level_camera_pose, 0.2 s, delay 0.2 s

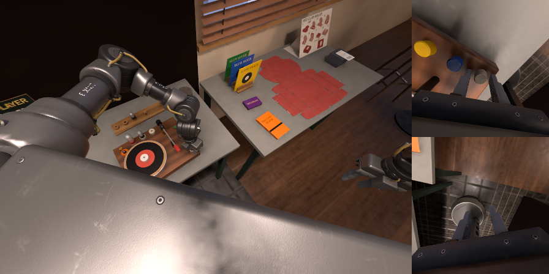R 490 501 116, -1 100 0, 85 0 -53, 38. L -70 687 315, -1 100 0, 81 1 -59, 39. Base. Camera 753, 0 87 49, 100 0 0
R622625279499600500585500447038 L482672329499600500581501441039 B500500500

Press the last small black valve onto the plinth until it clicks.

L482668329499600500581501441039
